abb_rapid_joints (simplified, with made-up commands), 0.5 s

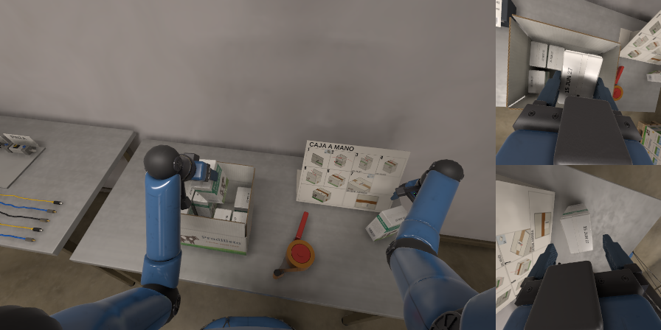R joints 40 34 63 0 -96 33, 506 -571 216, 0 0 -100, -96 -29 0, 90. L joints -6 11 128 10 -110 3, 524 136 396, 46 -21 -86, -18 -97 14, 63. Torso joints 836. Base. Head 0 52. Camera 107 0 975, 62 0 -78, 0 -100 0
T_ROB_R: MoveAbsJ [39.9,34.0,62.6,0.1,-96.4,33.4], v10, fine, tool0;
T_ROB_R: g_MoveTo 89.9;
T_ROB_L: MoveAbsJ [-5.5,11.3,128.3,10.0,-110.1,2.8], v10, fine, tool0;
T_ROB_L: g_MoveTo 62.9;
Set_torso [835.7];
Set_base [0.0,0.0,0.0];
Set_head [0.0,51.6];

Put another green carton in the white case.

T_ROB_R: MoveAbsJ [40.0,34.5,56.1,0.1,-90.4,33.3], v60, fine, tool0;
T_ROB_L: MoveAbsJ [-8.6,14.5,120.7,6.8,-109.6,3.7], v80, fine, tool0;
T_ROB_L: g_MoveTo 52.9;
Set_base [0.0,-0.2,0.0];
